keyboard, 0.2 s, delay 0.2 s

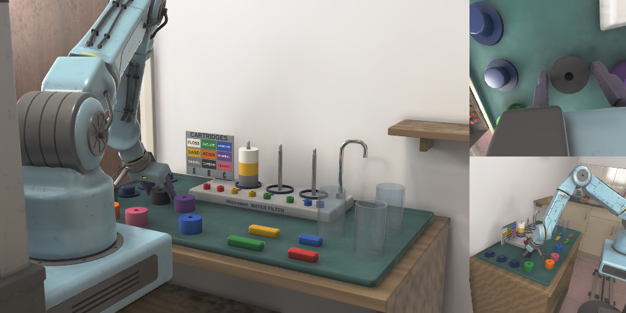R -212 413 1464, 26 86 43, 86 0 -51, 61. Base. Camera 445, 0 22 98, 100 0 0

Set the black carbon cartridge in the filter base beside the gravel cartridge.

-
